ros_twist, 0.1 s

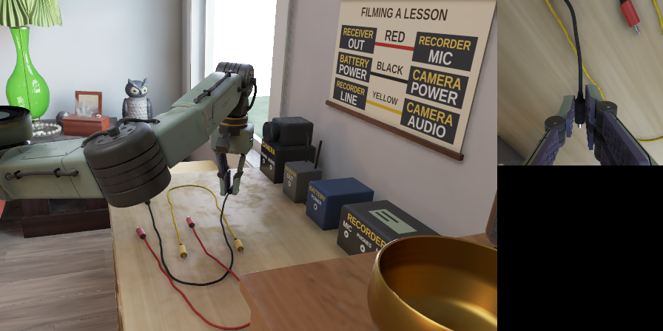R 676 -82 862, 3 5 -100, -71 70 1, 11. Base. Camera 245 -853 1241, 49 80 -35, 86 -51 5

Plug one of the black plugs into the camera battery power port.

twist: {linear: {x: 0.076, y: -0.141, z: -0.003}, angular: {x: -0.01, y: -0.05, z: -1.02}}
gripper: {position: 0.000}
cmd_vel: {linear: {x: 0.000, y: 0.000}, angular: {z: 0.00}}
